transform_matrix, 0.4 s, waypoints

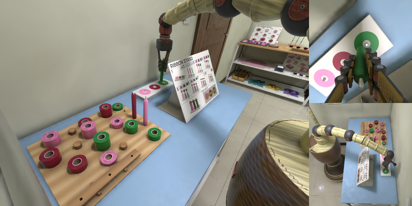R 761 -403 915, -1 1 -100, -70 -71 0, 19. Base. Camera 288 416 1262, 44 -70 -55, -83 -56 5
matrix: 0.711 -0.703 -0.007 0.761 -0.703 -0.711 0.009 -0.403 -0.011 -0.001 -1.000 0.915; gripper: 0.019
base: 0.000 0.000 0.000

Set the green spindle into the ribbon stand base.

matrix: 0.717 -0.697 -0.006 0.757 -0.697 -0.717 0.002 -0.423 -0.006 0.002 -1.000 0.914; gripper: 0.011
